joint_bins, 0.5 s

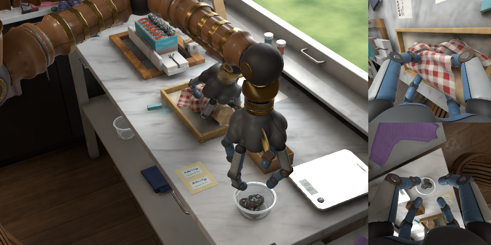R joints -28 95 91 112 87 87 -16, 592 -468 203, 0 0 -100, -39 92 0, 68, tips 0 -44 179, 44 0 179, 0 43 179, -44 0 179. L joints -1 87 -111 65 -98 102 22, 734 17 59, 0 57 -82, 72 -58 -40, 71, tips 0 47 180, 43 0 179, 0 -43 179, -49 -1 181. Torso joints 394. Base. Camera 132 -1142 965, 32 73 -61, 90 -43 -4

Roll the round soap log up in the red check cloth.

128 128 128 127 128 128 129 88 128 128 128 128 128 128 128 128 128 128 128 128 123 124 126 119 126 126 124 77 128 129 128 130 128 128 128 126 128 126 128 128 128 128 128 128
